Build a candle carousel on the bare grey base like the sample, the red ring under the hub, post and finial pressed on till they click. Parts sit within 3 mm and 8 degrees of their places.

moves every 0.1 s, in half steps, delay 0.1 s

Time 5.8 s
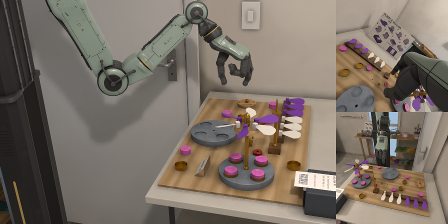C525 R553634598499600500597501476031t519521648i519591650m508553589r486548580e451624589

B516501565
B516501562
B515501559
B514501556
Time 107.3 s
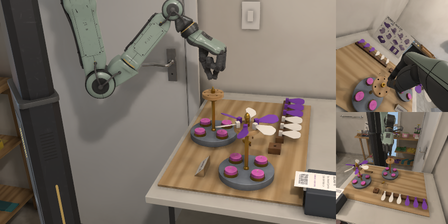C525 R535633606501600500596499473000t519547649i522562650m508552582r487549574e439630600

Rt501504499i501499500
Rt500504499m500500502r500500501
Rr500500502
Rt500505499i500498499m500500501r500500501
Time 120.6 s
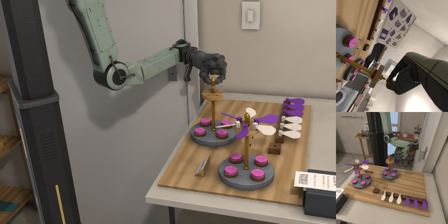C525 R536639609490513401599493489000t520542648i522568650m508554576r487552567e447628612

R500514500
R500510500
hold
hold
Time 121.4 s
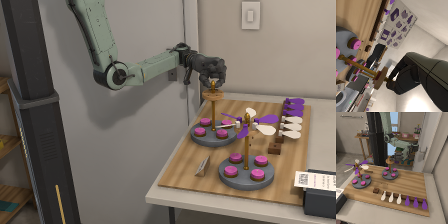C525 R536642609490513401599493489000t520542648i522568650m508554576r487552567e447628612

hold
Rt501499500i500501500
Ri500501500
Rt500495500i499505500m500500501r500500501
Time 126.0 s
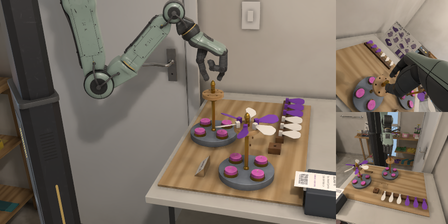C525 R535634606500600500599500489011t520535649i521577650m508552589r487548580e438630599

Rt500504500i500494500
Ri500494500
R500500500t500504500i501494500
Rt500504500i501494500
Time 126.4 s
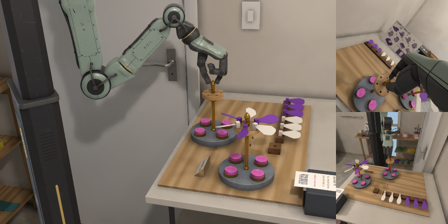C525 R535637606500600500599500489002t520540649i521570651m508552589r487548580e436630599

Rt500503499i501495498
R498508501t501513495i502486494m500500498r500500497
R498514501t502524491i504476489m500500496r500500496
R497516499t503530488i506470486
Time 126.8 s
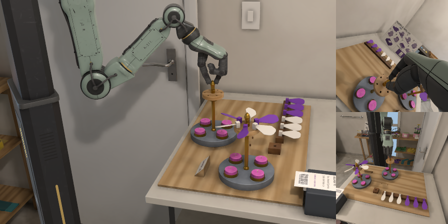C525 R535637606500600500599500489000t520541648i522567650m508552589r487549579e435630599

R496520500i504470485m500500496r500500497
R496526501t507528489m500500496r500500497
R496532500t508528489m500500496r500500497
R494536496m500500496r500501497
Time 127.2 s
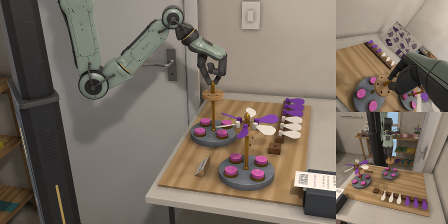C525 R535637607501600501599499489000t514543647i522566650m508553583r487549575e434630599

R492540497m500500496r500501497
R492546497
R492550497m500501497r500501497
hold
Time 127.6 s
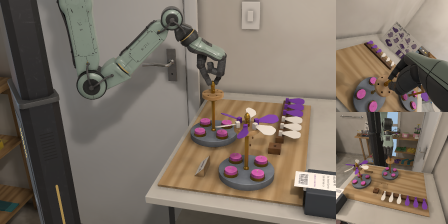C525 R535638607503600501599497489000t513544647i522566650m508553578r487550571e433630599

R494550496
Ri506470486m500501499r500501498
hold
R494548496t507521493i504477491r500501499
R496536495t502507498i501492497m500499500r500500501
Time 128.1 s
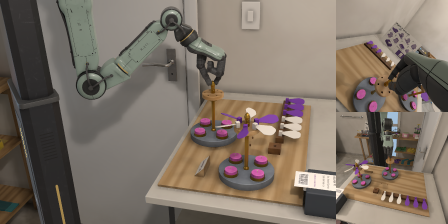C525 R535638607503600501599497489000t513544647i522567650m508554576r487551567e433630599

R499524496t500499500i499500500r500499501
R501510497i497500499r500499501
R502498495t500499500i499500500
R500492496t501500500i499499499
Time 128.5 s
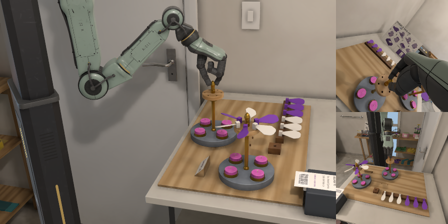C525 R535638607501600500599499489001t512541647i522569650m509554576r487551568e434630599

R499494496t500498500i500501500
Rt502495500i499506499m500500502r500499503
Rt504495501i499507500m500500505r500499506
Rt505497501m500497507r500499507
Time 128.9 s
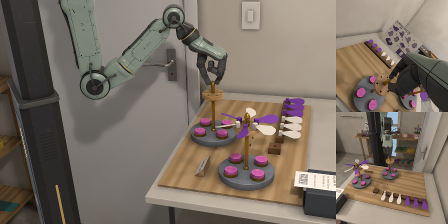C525 R535637606500600500599500489004t513539647i521571650m509554577r487550569e435630599

R500498500t504499501m499499508r500499507
R500484500500498500500m499501505r500499505
R504468500498492501500i500499500m500502504
R516460502496482500500i500499500m500500503r500500502
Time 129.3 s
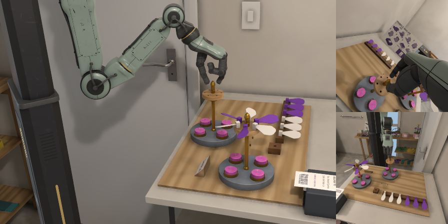C525 R535636606500600500599500489009t518536648i521577650m508552585r487548578e436630599

R533466507496472500500t501500500m500500503
R557492510494466500500
R577520511494464500500
R587538513496464500500m500500501
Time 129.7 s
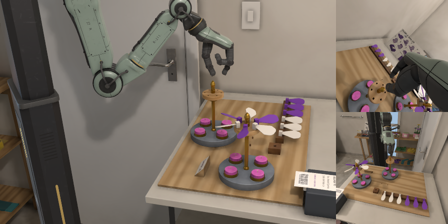C525 R542630607500600496600500509009t519536648i521576650m508553589r487548580e448629599

R591546514495466498500
R592548516496466495500
R592550516496464495500
R591550514496464495500
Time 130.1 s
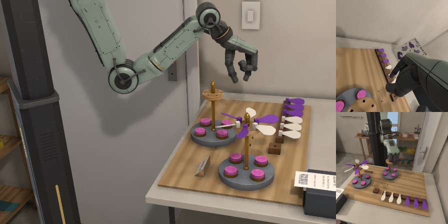C525 R562639610502600492594501535009t519536648i521576650m508553589r487548580e461626599

R591548514496466495500
R589546515496468495500
R587544513498468494500
R580542512497470493500
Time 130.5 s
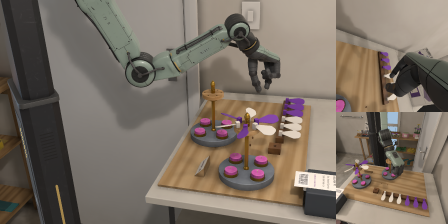C525 R582649613506599490581501559009t519536648i521576650m508553589r487548580e476620598

R573540510497472493500
R562534510498474494500
R549526509499480496500
R532518505499488496500
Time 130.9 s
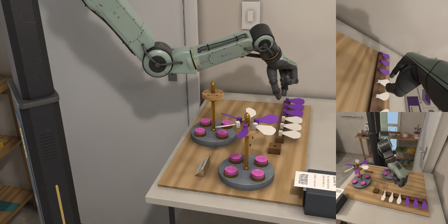C525 R599657615511599489566501575009t519536648i521576650m508553589r487548580e491612597

R514510503
hold
R498500501
hold
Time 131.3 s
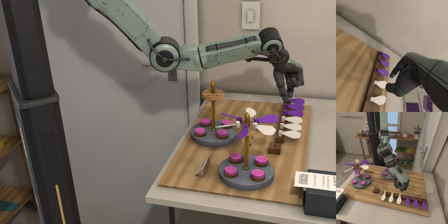C525 R603660616513599489562500578009t519536648i521576650m508553589r487548580e495609597

R500504500
R500516500e500516500
R500530500e500532500
R498534501e500538500
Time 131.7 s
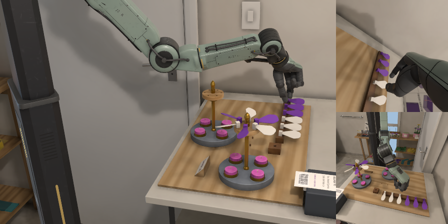C525 R603661616513599489562500578009t519536648i521576650m508553589r487548580e495610597

R500526500e500528500
Re502512499
hold
hold
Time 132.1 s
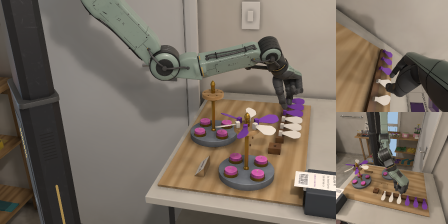C525 R603667616513599489562500578009t519536648i521576650m508553589r487548580e495616597

hold
hold
R499506503500494500500
R497512503499486498500
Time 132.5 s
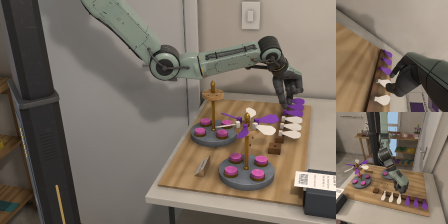C525 R603667616513599489562500578009t519536648i521576650m508553589r487548580e495616597

R496520506499476496500
R497526508498470494500
R497526508498468494500
R496524506499470496500
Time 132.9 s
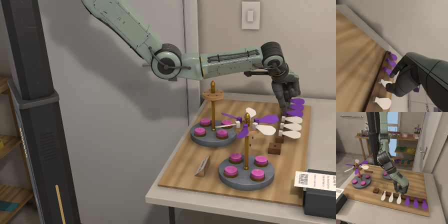C525 R603672618518598491546500589009t519536648i521576650m508553589r487548580e496615597

R497516503499478498500
R497510503499488498500
hold
hold
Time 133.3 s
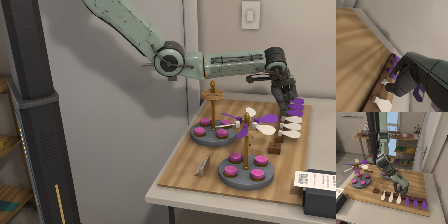C525 R602675619521597493533500595009t519536648i521576650m508553589r487548580e499613596

R500500500500500500500
hold
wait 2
R500510500
R500522500
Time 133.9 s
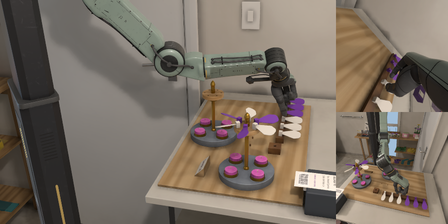C525 R602675619521597493533500595009t519536648i521576650m508553589r487548580e499613596

R500528500
R500526500
R500516500
hold
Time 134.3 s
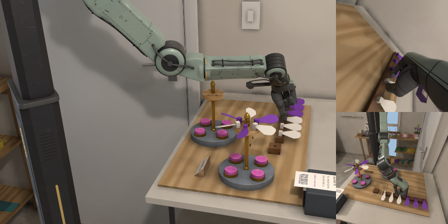C525 R602680619521597493533500595009t519536648i521576650m508553589r487548580e500612596

hold
R500502500i500499500
Rt500504500i500496500
hold
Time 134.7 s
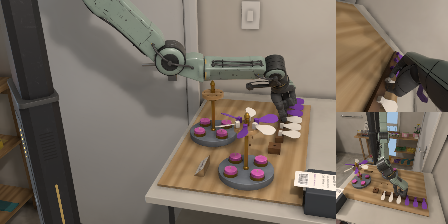C525 R602681619521597493533500595009t519536648i521576650m508553589r487548580e500612596

Ri501496500
Rt500503500i501495500
Rt500503500
Rt500503500i500495500
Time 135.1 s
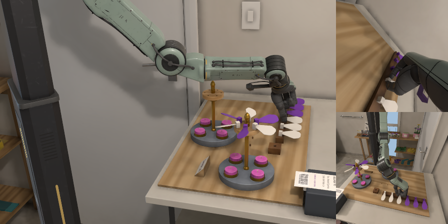C525 R602681619521597493533500595002t520540648i522570650m508553590r487548580e500612596

Rt500501500i500498500
Rt501504499i501495498m500500498r500500498
R500498500t501508497i502492496m500499496r500500496
R500486500t501509497i502491497
